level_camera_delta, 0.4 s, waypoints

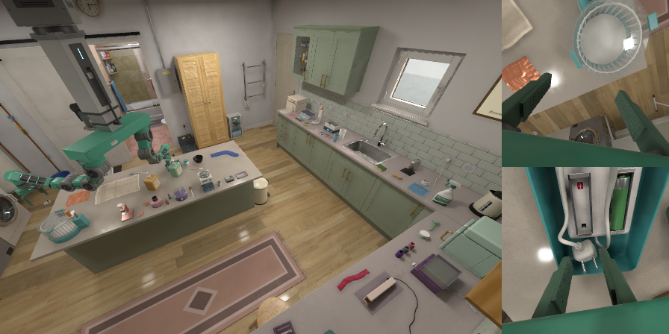R -1063 1385 1797, -11 99 -13, 73 0 -68, 41. L -1736 1071 1008, 0 100 0, -25 0 -97, 104. Base. Camera 2287, -2 63 78, 100 4 0

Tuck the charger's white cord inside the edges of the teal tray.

R509435506506494495500 L500500500 B500500500
